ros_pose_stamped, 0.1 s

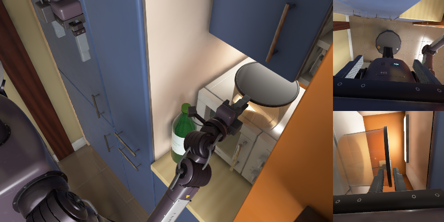R 655 -278 416, 100 7 0, 0 0 100, 20. L 308 22 634, 0 0 -100, 0 -100 0, 110. Camera 117 -536 1040, 42 48 -77, 75 -66 0
right_pose: {position: {x: 0.6549, y: -0.2783, z: 0.4163}, orientation: {x: 0.484, y: 0.517, z: 0.517, w: 0.480}}
right_gripper: {position: 0.0200}
left_pose: {position: {x: 0.3082, y: 0.0223, z: 0.6337}, orientation: {x: -1.000, y: 0.000, z: 0.001, w: 0.001}}
left_gripper: {position: 0.1100}

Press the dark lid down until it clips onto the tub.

right_pose: {position: {x: 0.6636, y: -0.2775, z: 0.4161}, orientation: {x: 0.484, y: 0.517, z: 0.517, w: 0.481}}
left_pose: {position: {x: 0.3078, y: 0.0224, z: 0.6337}, orientation: {x: -1.000, y: 0.000, z: 0.001, w: 0.001}}
